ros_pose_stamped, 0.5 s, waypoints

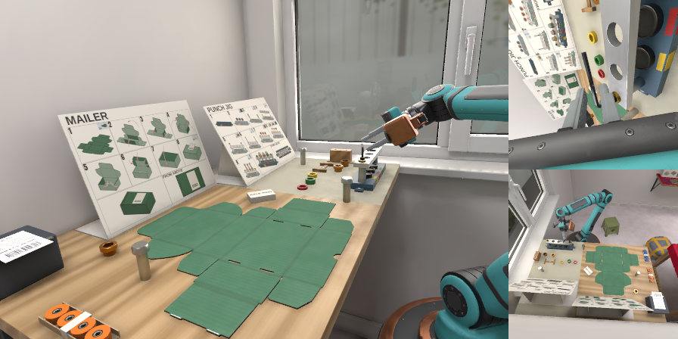R 363 -103 129, 84 20 -50, -51 -2 -86, 20. Camera 228 881 331, 46 -85 -27, -89 -46 -7
pose: {position: {x: 0.3632, y: -0.1026, z: 0.1292}, orientation: {x: -0.652, y: 0.569, z: -0.291, w: 0.407}}
gripper: {position: 0.0203}

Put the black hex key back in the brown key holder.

pose: {position: {x: 0.3702, y: -0.1007, z: 0.1247}, orientation: {x: -0.651, y: 0.570, z: -0.291, w: 0.408}}
